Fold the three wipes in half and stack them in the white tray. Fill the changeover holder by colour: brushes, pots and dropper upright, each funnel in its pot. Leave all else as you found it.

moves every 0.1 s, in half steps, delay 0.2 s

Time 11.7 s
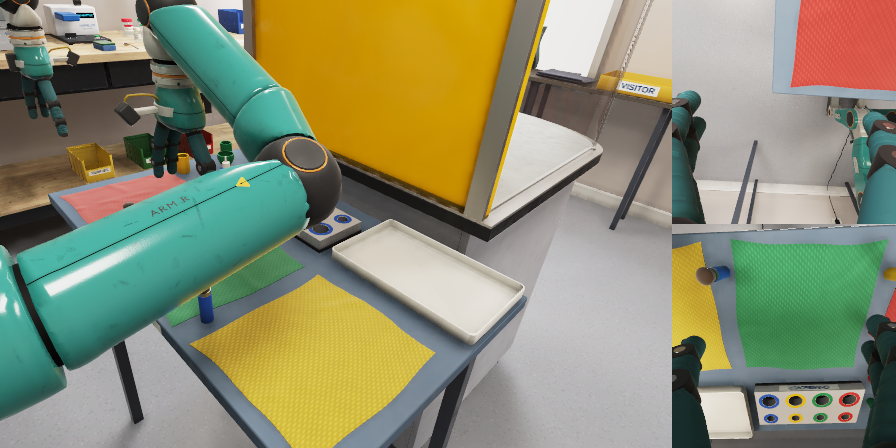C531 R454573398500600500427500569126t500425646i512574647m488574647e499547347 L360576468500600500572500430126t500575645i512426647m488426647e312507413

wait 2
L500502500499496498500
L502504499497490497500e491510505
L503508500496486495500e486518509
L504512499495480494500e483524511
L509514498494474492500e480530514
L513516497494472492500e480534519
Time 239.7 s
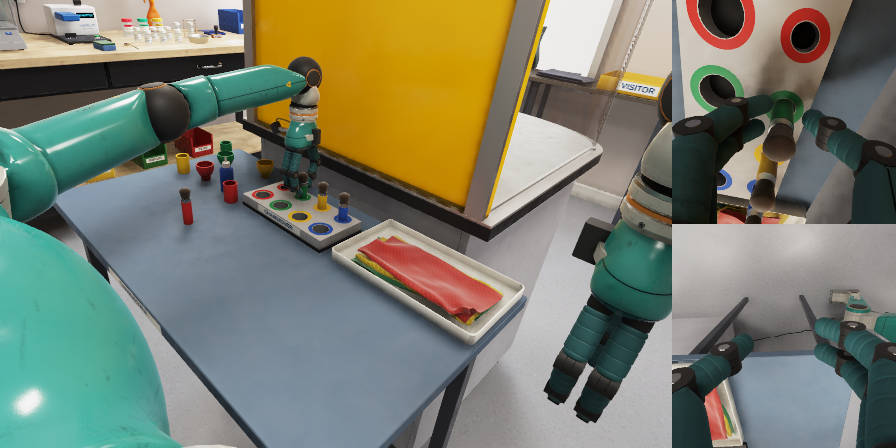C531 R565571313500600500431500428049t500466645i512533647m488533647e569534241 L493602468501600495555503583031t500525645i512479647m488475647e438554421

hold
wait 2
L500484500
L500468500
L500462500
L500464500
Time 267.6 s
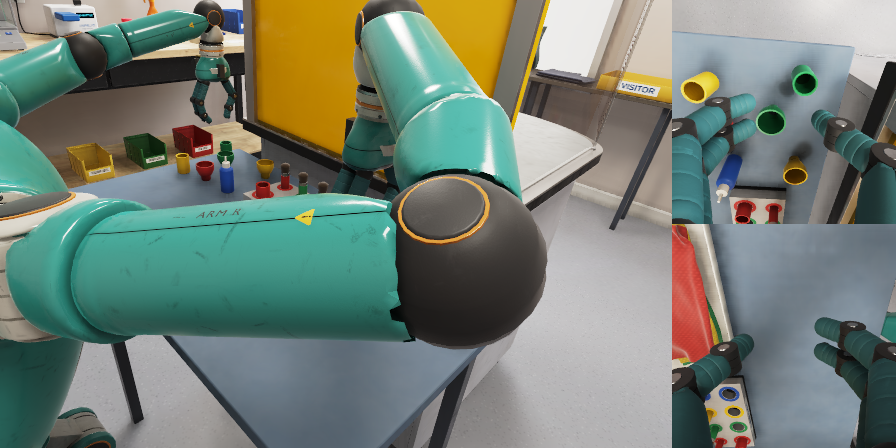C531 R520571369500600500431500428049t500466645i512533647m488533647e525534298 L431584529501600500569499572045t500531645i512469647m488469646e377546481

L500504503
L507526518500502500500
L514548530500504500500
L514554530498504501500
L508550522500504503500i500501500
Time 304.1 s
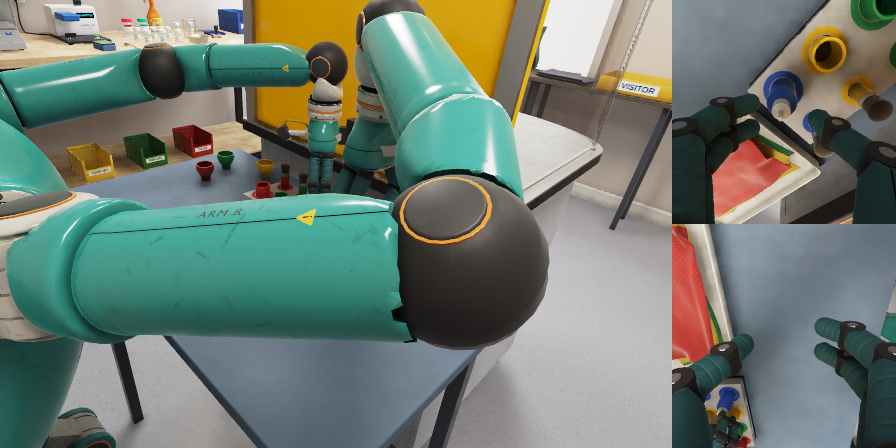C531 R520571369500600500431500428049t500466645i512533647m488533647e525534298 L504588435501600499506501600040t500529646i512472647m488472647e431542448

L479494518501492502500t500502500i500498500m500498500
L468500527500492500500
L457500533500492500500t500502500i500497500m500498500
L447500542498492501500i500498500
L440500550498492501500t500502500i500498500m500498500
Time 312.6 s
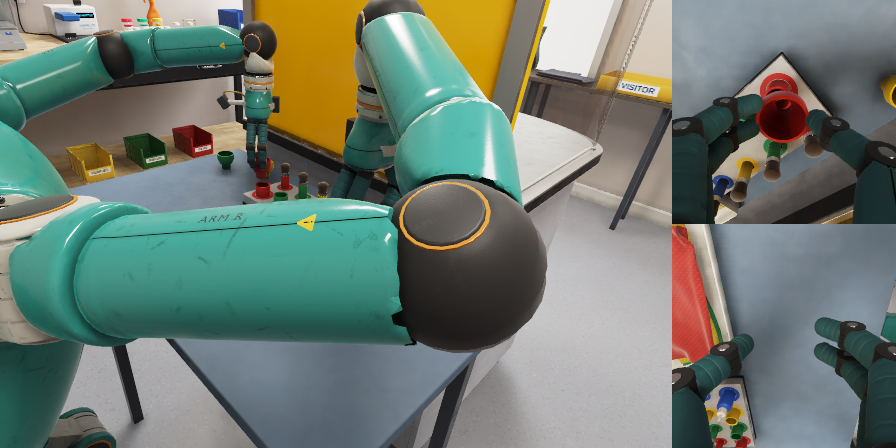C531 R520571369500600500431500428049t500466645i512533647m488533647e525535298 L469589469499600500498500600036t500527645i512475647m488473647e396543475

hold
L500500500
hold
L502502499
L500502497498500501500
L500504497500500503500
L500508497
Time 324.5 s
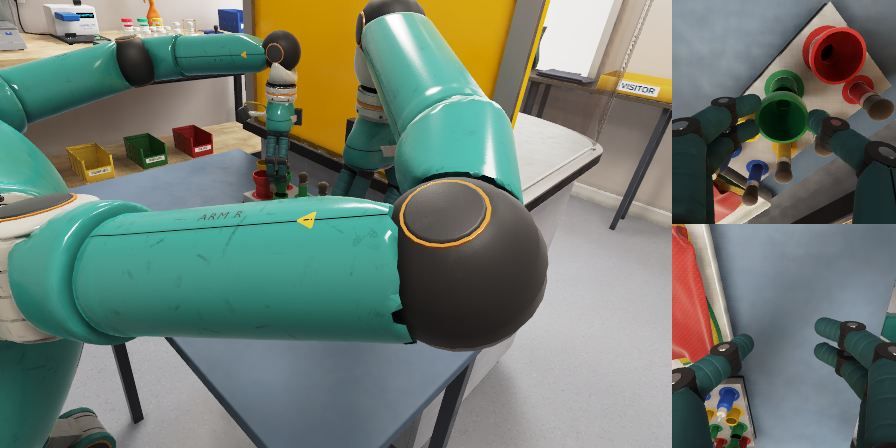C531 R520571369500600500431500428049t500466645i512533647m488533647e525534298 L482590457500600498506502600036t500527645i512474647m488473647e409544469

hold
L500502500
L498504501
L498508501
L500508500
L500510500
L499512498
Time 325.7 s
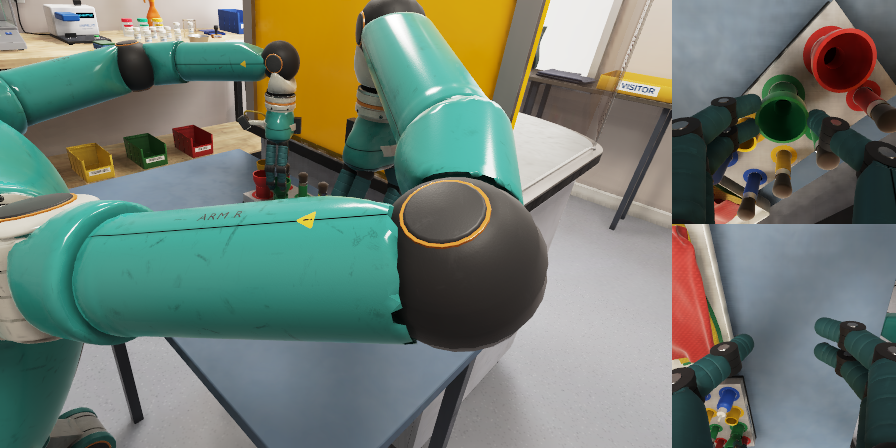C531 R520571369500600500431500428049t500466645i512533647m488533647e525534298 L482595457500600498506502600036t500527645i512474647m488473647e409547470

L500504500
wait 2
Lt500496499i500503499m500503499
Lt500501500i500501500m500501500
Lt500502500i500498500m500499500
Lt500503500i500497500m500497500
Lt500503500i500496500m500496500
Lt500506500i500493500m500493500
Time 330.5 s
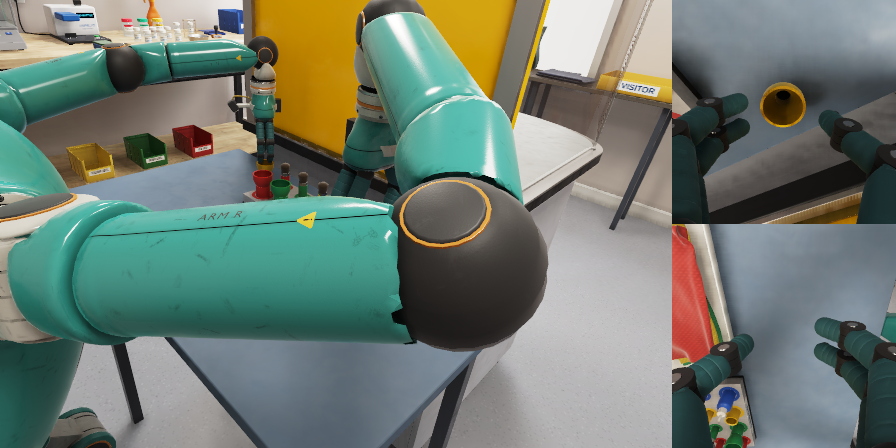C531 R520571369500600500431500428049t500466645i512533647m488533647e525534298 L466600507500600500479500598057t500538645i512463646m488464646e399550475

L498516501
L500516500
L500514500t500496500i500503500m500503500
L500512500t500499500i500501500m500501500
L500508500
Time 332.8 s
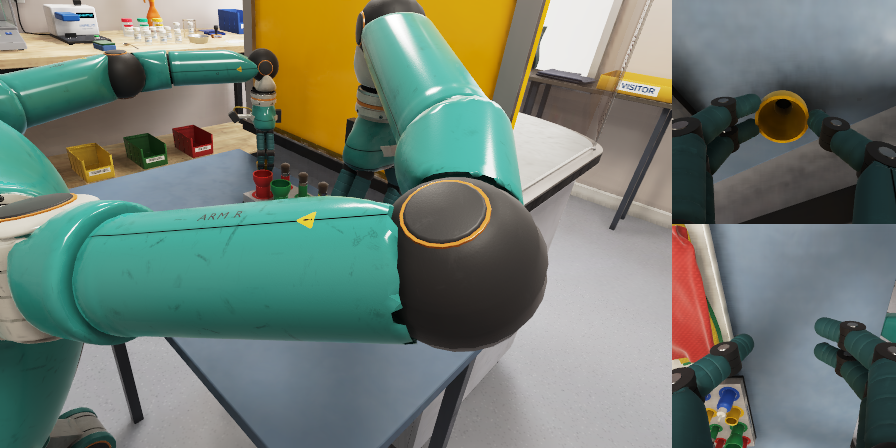C531 R520571369500600500431500428049t500466645i512533647m488533647e525534298 L466605507500600500479500598037t500527645i512474647m488473647e398553476

L500490500i500505499
L500470500m500506499
L500456497
L499454496
L501452492500502500500t500493498
L503448485500506500500
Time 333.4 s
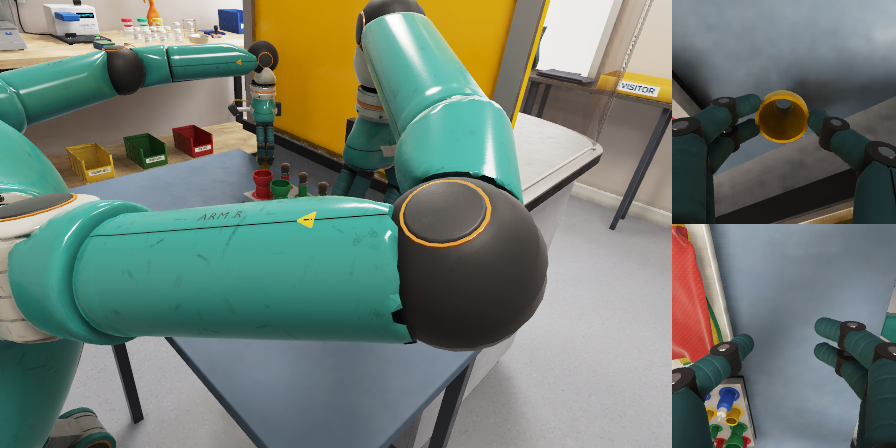C531 R520571369500600500431500428049t500466645i512533647m488533647e525534298 L466598506500600500479500598036t500527646i512474647m488473647e398549475

L507444474500508500500
L509444464500508500500
L511452457498508501500
L513464453498510501500t500493498i500506498m500506498
L516476450500510500500
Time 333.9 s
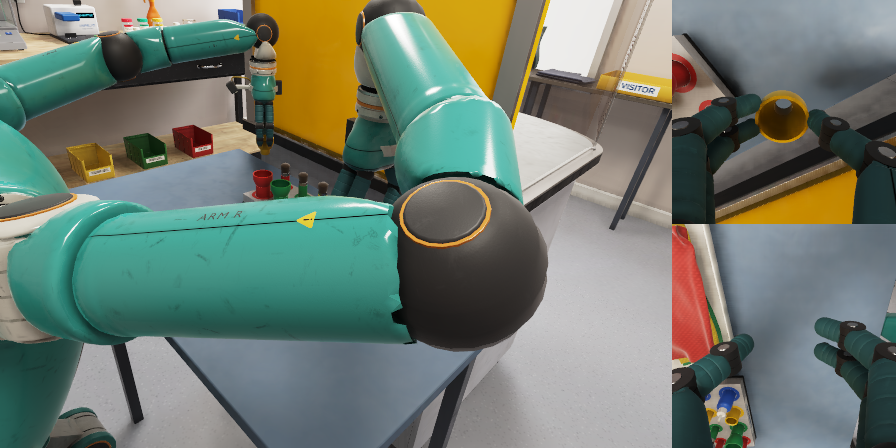C531 R520571369500600500431500428049t500466645i512533647m488533647e525534298 L467584499500600500484500599036t500527645i512474647m488473647e399542474

L517488449500508500500t500492498
L521496444498508501500i500505499
L525498440496508501500
L530498436497508500500
L531498435498510501500e526490484
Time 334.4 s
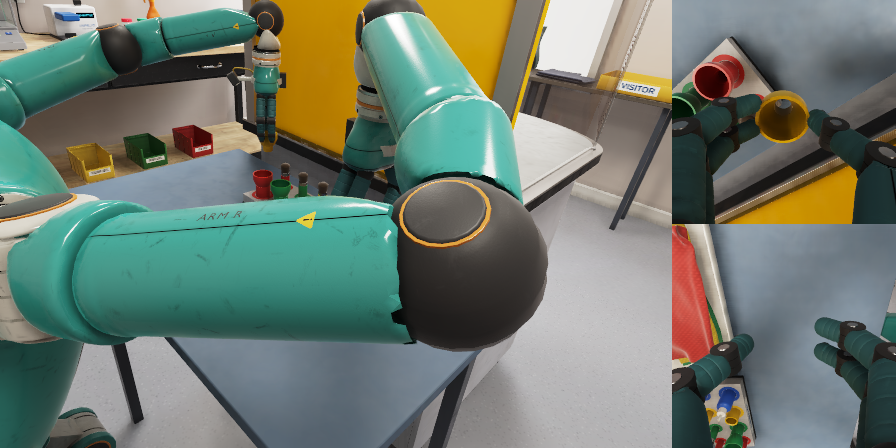C531 R520571369500600500431500428049t500466645i512533647m488533647e525534298 L471580487500600500492500600036t500527645i512474646m488474646e400540473

L534498432498510501500
L534498432498508501500
L534498432497508500500
L534498438497508500500
L532498442498508501500
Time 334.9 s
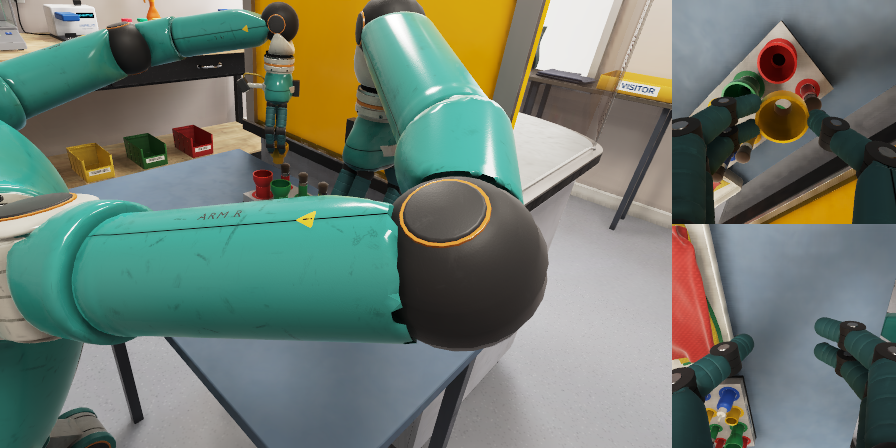C531 R520571369500600500431500428049t500466645i512533647m488533647e525534298 L480579468499600499500501600036t500527645i512474646m488473646e408539468

L530500449498508501500
L528506453499506498500
L528516456
L526526463
L521534469500500500500
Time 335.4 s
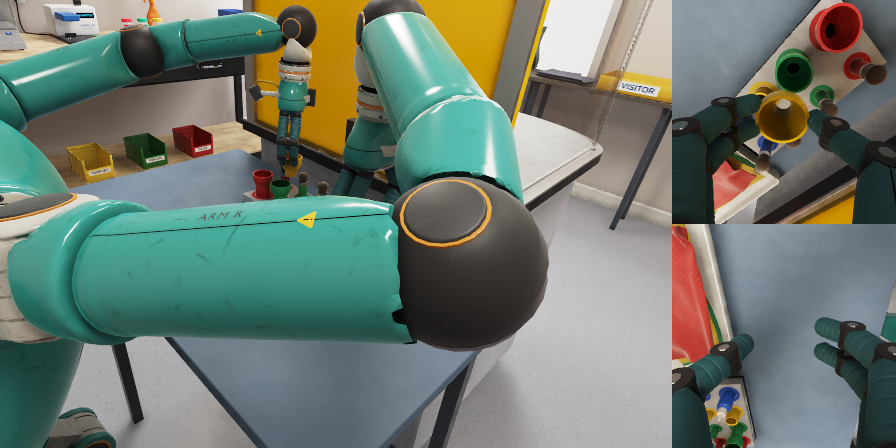C531 R521571369500600500431500428049t500466645i512533647m488533647e525534298 L488579453498600497507503600036t500527645i512474646m488473646e417539462

L515532480
L505528491
L502524496
L500520500
L500514500
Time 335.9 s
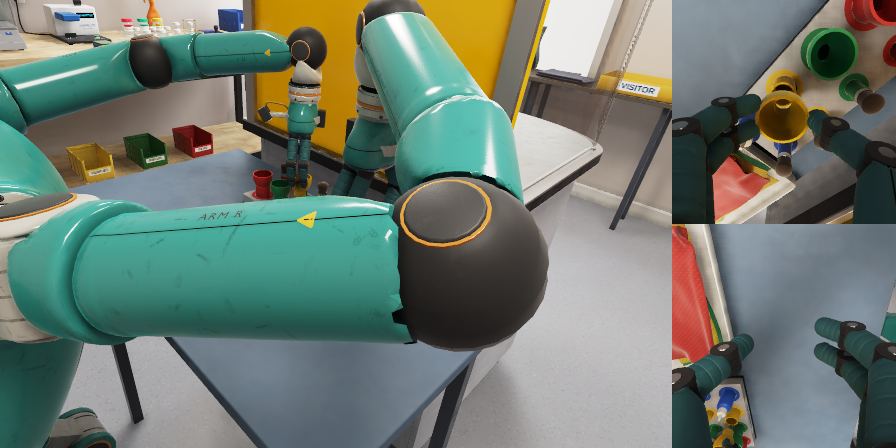C531 R520571369500600500431500428049t500466645i512533647m488533647e525534298 L493587446498600497508503600036t500527645i512474646m488473646e421542459

hold
hold
hold
L502502499
L502506499502500499500
L500510500
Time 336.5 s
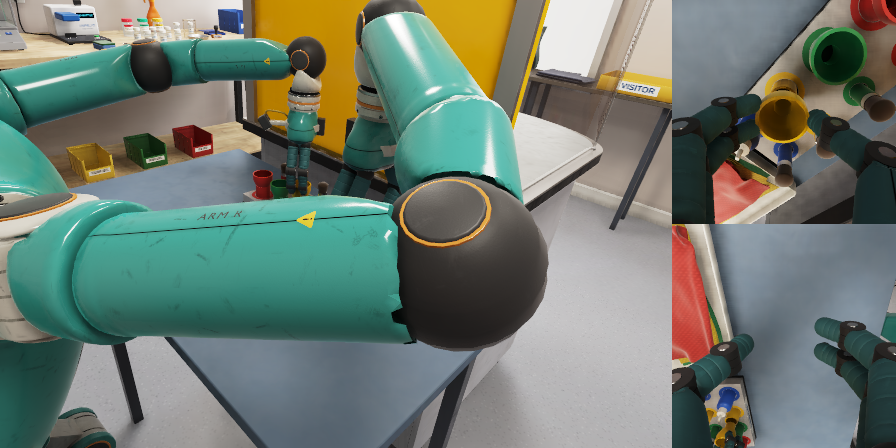C531 R520571369500600500431500428049t500466645i512533647m488533647e525534298 L493590446498600497508503600036t500527645i512474646m488473646e421544459

L498510501
L500510500
L500510500
L500510500
L500512500
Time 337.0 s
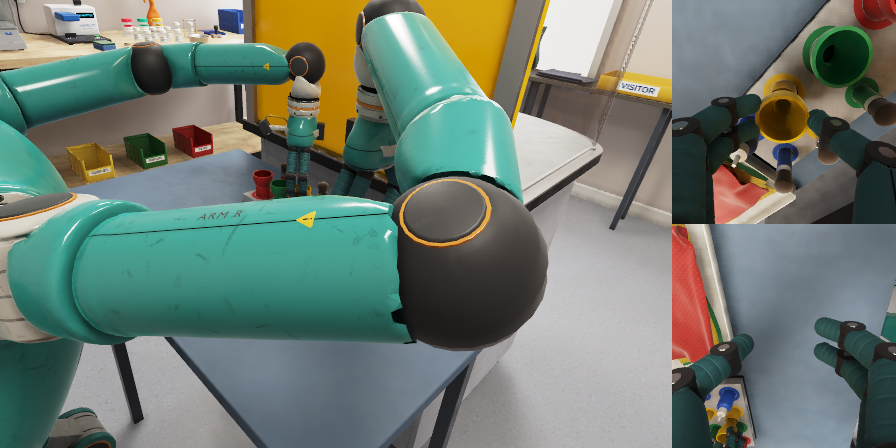C531 R520571369500600500431500428049t500466645i512533647m488533647e525534298 L493593446499600498508502600036t500527645i512474646m488473646e421545460

L502514499
L502514499
L500508500
hold
hold
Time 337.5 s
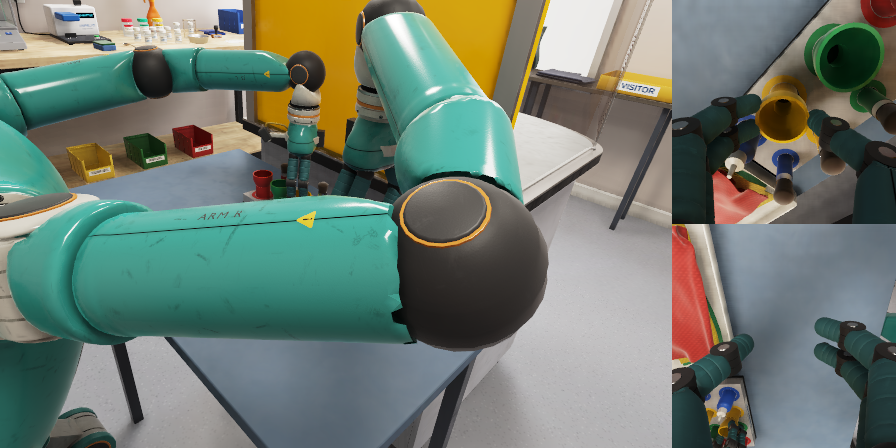C531 R520571369500600500431500428049t500466645i512533647m488533647e525534298 L493596446499600498508502600036t500527645i512474646m488473646e421547460

Lt500496499i500503499m500503499
Lt500501500i500501500m500501500
Lt500502500i500498500m500499500
Lt500503500i500497500m500497500
Lt500503500i500496500m500496500
Lt500506500i500493500m500493500
Lm500495500
hold
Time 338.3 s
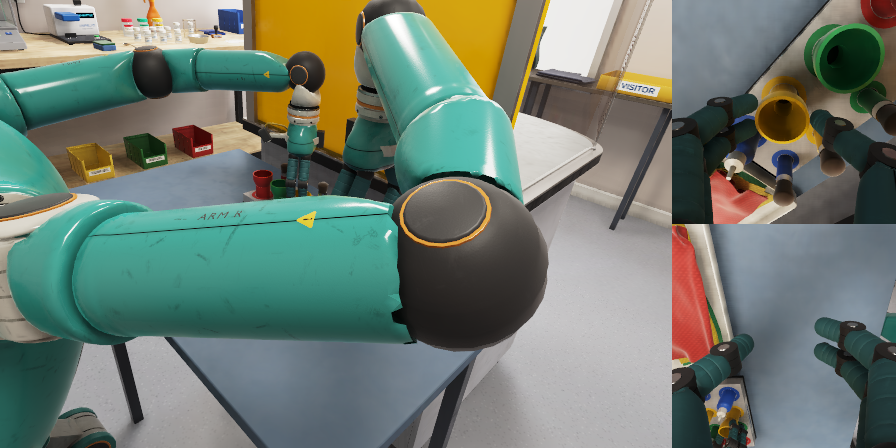C531 R520571369500600500431500428049t500466645i512533647m488533647e525534298 L493596446499600498508502600043t500531645i512470646m488470646e421547460

Lt500502500
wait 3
L500492500
L500482500
L500472500
L497462500t500503500i500497500m500497500
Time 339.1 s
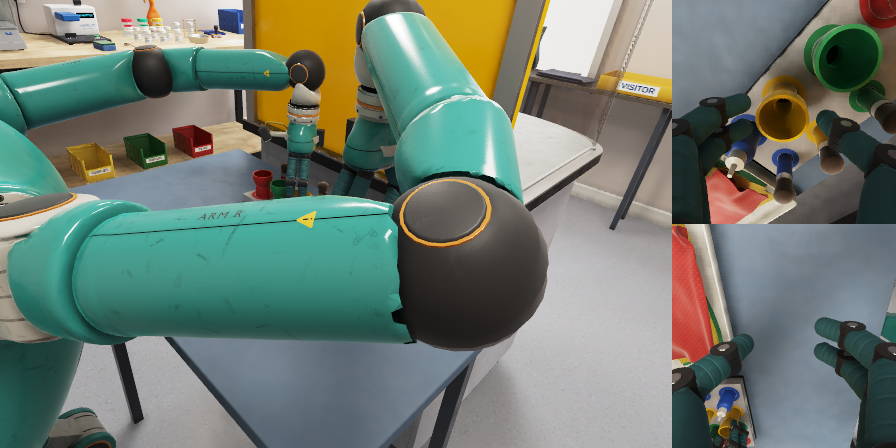C531 R520571369500600500431500428049t500466645i512533647m488533647e525534298 L493594446499600498508502600052t500535645i512466646m488466646e421546460

L487448497502502499500
L475438495504506499500t500503500i500497500m500496500
L462450495503510497500t500502500i500498500
L453464500502514499500t500503500i500497500m500497500
L447474508500516500500t500502500
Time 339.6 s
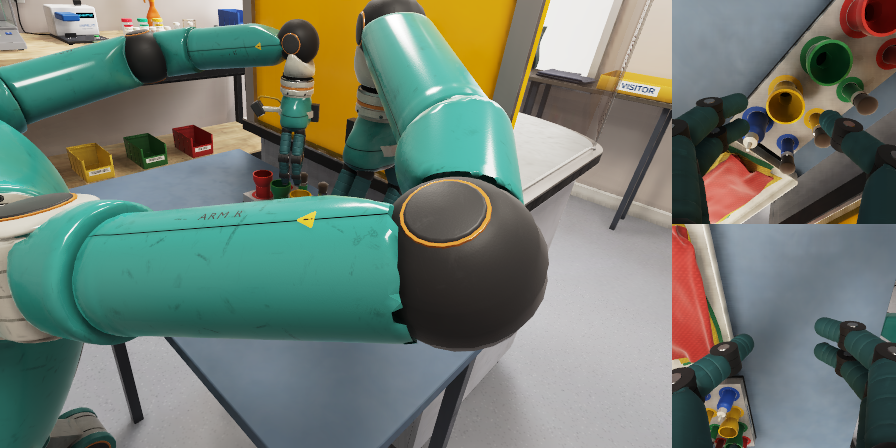C531 R520571369500600500431500428049t500466645i512533647m488533647e525534298 L489582445500600500511500599058t500538645i512463646m488463646e419540460

L439476512498516501500t500503500i500497500m500498500
L432480515498516501500
L430484519500516500500t500502500i500498500m500497500e438484531
L429486521500516500500i500498500e433486530
L427486522498516501500t500502500i500497500m500497500e434492527
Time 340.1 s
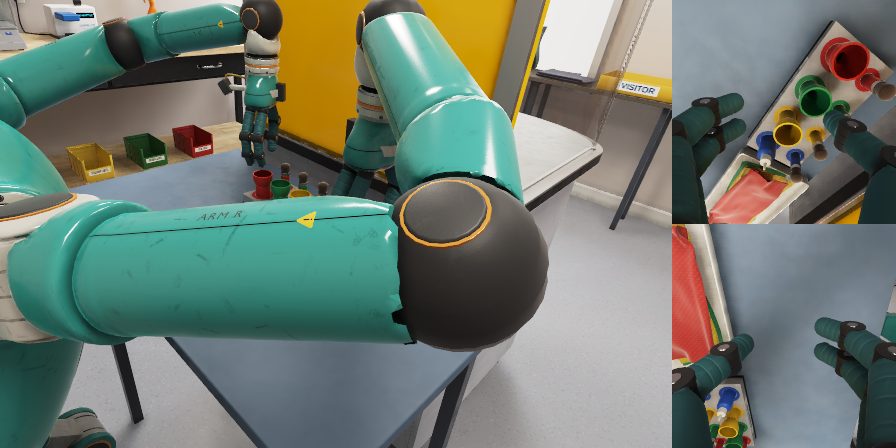C531 R520571369500600500431500428049t500466645i512533647m488533647e525534298 L473576448501600500525500597064t500542645i512460646m488460646e406537469

L427490522498518501500t500502500i500498500
L430490522500518500500t500503500i500498500m500498500
L433492522501516502500t500502500
L433494522500514503500t500502500i500498500m500498500
L434494524498514501500
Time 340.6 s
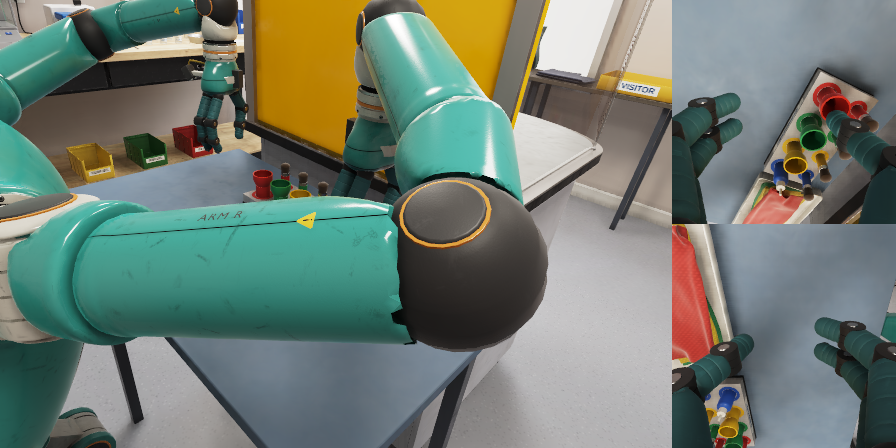C531 R520571369500600500431500428049t500466645i512533647m488533647e525534298 L452573455501600500542499591070t500545645i512457646m488457646e383535478

L432494525500516500500t500502500i500498500m500498500
L432494525500516500500
L432494525500514500500t500502500i500498500m500498500
L432496528501514502500
L433496530500516503500t500502500i500498500m500498500
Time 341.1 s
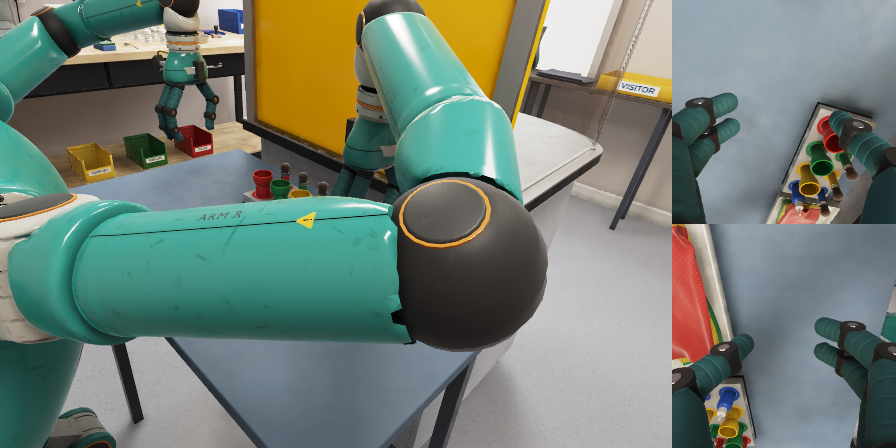C531 R520571369500600500431500428049t500466645i512533647m488533647e525534298 L433571461501600500554499584075t500547645i512455646m488455646e364536480

L433496530498516501500t500501500e424492488
L432498531500514500500t500502500i500498500m500498500e423492483
L429498531500516500500t500501500
L435498528500514500500
L461498519501508502500
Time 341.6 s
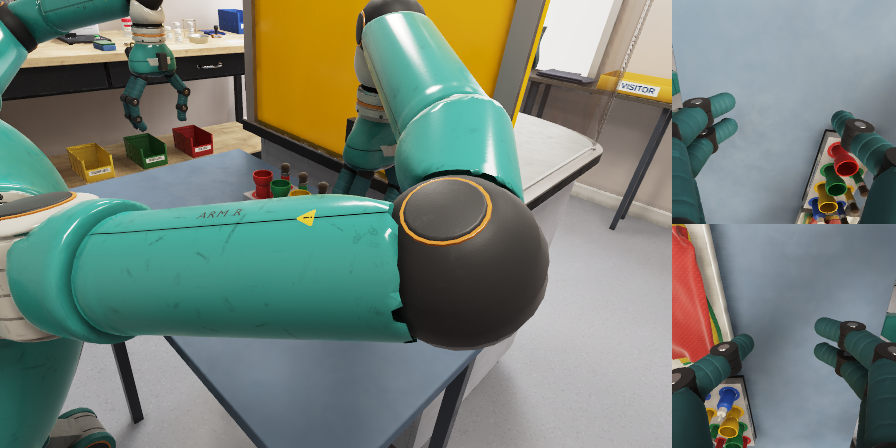C531 R520571369500600500431500428049t500466645i512533647m488533647e525534298 L416571469500600500565500576078t500549645i512453646m488453646e348535478

hold
hold
L502500499500500500500
L500500500
hold
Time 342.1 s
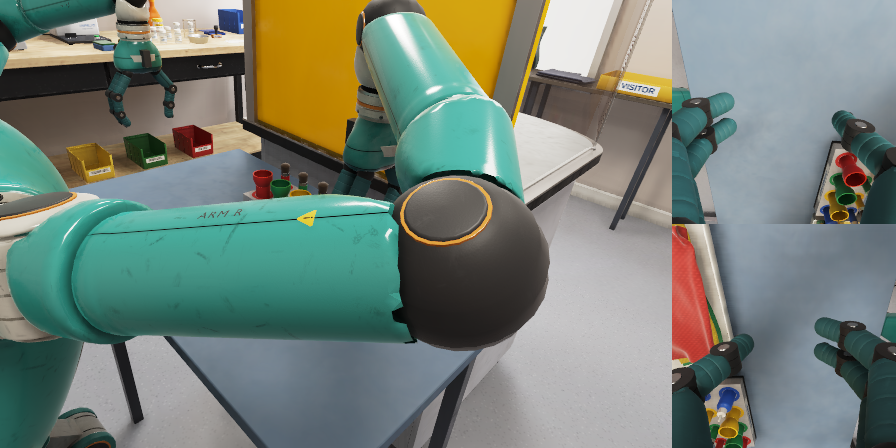C531 R521571369500600500431500428049t500466645i512533647m488533647e525534298 L409570472500600500569500572079t500549645i512452646m488452646e339535475

hold
hold
hold
hold
hold
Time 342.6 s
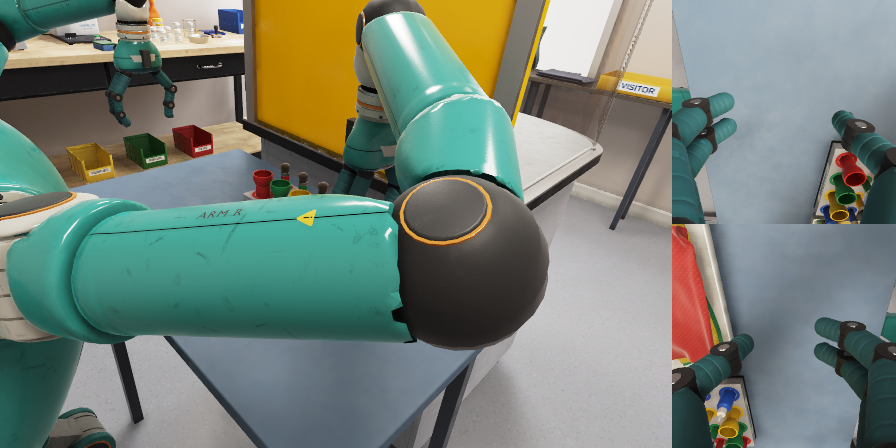C531 R520571369500600500431500428049t500466645i512533647m488533647e525534298 L409570472500600500569500572079t500549645i512452646m488452646e339535475

hold
hold
hold
hold
hold
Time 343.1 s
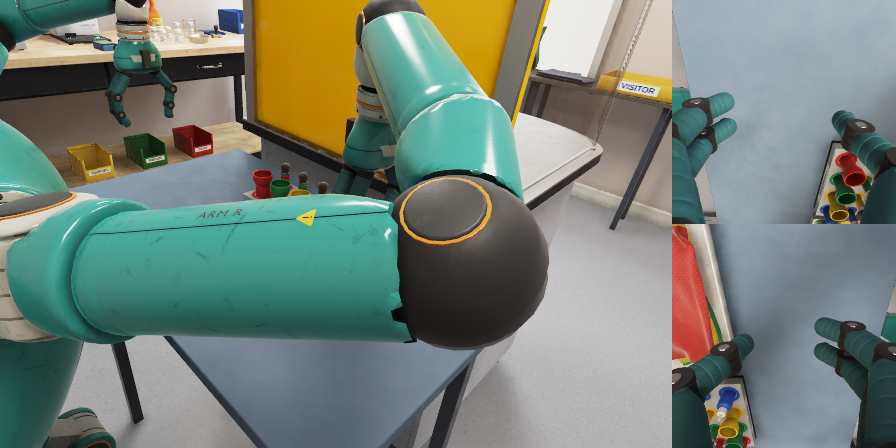C531 R520571369500600500431500428049t500466645i512533647m488533647e525534298 L409570472500600500569500573079t500549645i512452646m488452646e339535475

done
